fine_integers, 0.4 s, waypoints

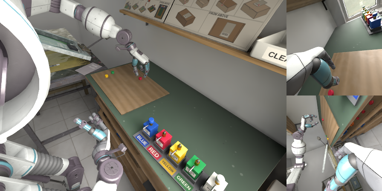R 223 25 905, -29 82 50, 51 57 -64, 119, tips 21 -14 152, 30 130 154, 6 130 154. L 648 247 880, 0 -2 -100, -60 80 -1, 17, tips 21 -31 153, 23 -84 155, 9 -54 93. Base. Camera 171 -463 1395, 45 63 -63, 83 -56 3
22334,2453,90508,-9065,-5470,-3584,11900,2133,-1363,15190,2992,12963,15359,577,13029,15450,64829,24657,87995,9893,-29713,243,1740,2150,-3137,15293,2291,-8421,15497,868,-5414,9286,0,0,0

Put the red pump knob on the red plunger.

22356,2452,90513,-9057,-5468,-3584,11900,2125,-1353,15192,2996,12954,15362,572,13023,15453,68842,31822,84073,11062,-29361,49,1674,2135,-3157,15290,2244,-8394,15483,860,-5431,9290,8,-6,3
